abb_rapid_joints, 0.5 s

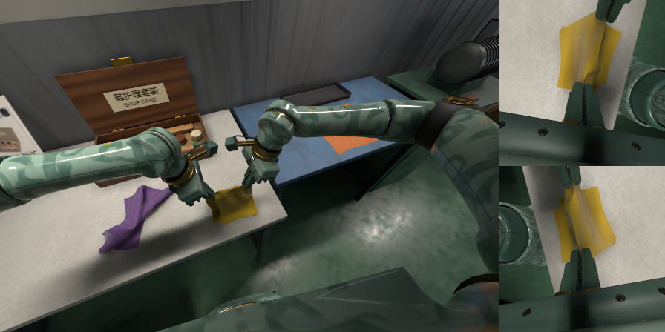R joints 84 37 -92 110 -116 77 -50, 423 -68 905, -6 36 -93, 99 16 0, 3. L joints 82 33 -91 115 96 -81 25, 414 40 905, 6 -32 -95, -99 -16 -1, 2. Torso joints 320. Base. Head -12 52. Camera 147 -15 1348, 60 -13 -79, -21 -98 0
T_ROB_R: MoveAbsJ [84.2,37.4,-91.9,110.1,-115.7,77.1,-50.0], vmax, fine, tool0;
T_ROB_R: g_MoveTo 2.9;
T_ROB_L: MoveAbsJ [82.4,32.9,-91.1,115.1,95.9,-80.7,25.4], vmax, fine, tool0;
T_ROB_L: g_MoveTo 2.3;
Set_torso [319.6];
Set_base [0.0,0.0,0.0];
Set_head [-12.0,52.1];

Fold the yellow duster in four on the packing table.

T_ROB_R: MoveAbsJ [86.1,45.6,-90.7,132.6,-120.0,80.8,-36.5], vmax, fine, tool0;
T_ROB_R: g_MoveTo 0.0;
T_ROB_L: MoveAbsJ [88.1,30.8,-93.9,133.7,95.2,-85.9,49.4], vmax, fine, tool0;
T_ROB_L: g_MoveTo 0.0;
Set_base [-0.1,-0.1,0.0];
